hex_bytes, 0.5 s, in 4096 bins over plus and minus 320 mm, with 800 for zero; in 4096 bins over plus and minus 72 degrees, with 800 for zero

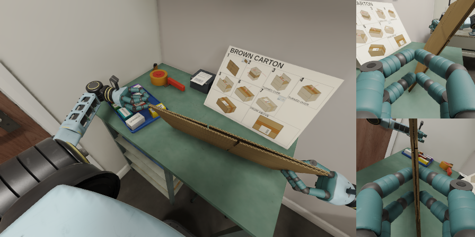R 326 418 167, -88 0 47, 43 -42 80, 2, tips 18 -9 130, 19 9 131, -19 11 131, -19 -7 131. L -127 386 431, 96 0 -27, -27 0 -96, 0, tips 19 5 130, 19 -8 131, -19 -6 131, -19 7 131. Base. Head 34 49. Camera 546, 0 75 66, 100 0 0

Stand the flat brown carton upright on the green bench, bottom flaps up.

7EA8B286A8027F898BFFF8008008008008008008008008008008008007A280383E800800800FFF8008008008008008008007F57FE800800800800800800800800
